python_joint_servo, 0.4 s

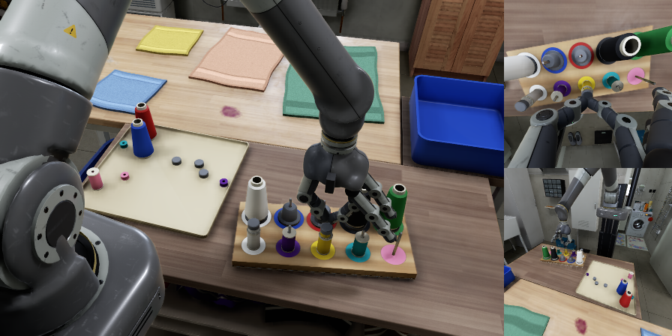R joints -9 53 -42 113 47 42 2, 498 -225 958, 0 -4 -100, 10 -99 4, 0, tips 0 -11 176, 30 114 166, 0 7 178, -30 117 163. Torso joints 935. Base. Camera -98 -311 1620, 68 28 -68, 39 -92 0
arm.servo_j([-0.149, 0.926, -0.729, 1.976, 0.826, 0.737, 0.026])
arm.gripper.move(0.000)
arm.move_thumb(0.000, -0.011, 0.176)
arm.move_index(0.030, 0.114, 0.166)
arm.move_middle(0.000, 0.007, 0.178)
arm.move_ring(-0.030, 0.117, 0.163)
torso.move(0.935)
base.move(0.000, 0.000, 0.000)

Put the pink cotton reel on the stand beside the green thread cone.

arm.servo_j([-0.279, 0.862, -0.777, 2.048, 0.803, 0.746, 0.101])
arm.gripper.move(0.018)
arm.move_thumb(0.000, -0.026, 0.176)
arm.move_index(0.030, 0.119, 0.162)
arm.move_middle(0.000, 0.022, 0.178)
arm.move_ring(-0.030, 0.120, 0.161)
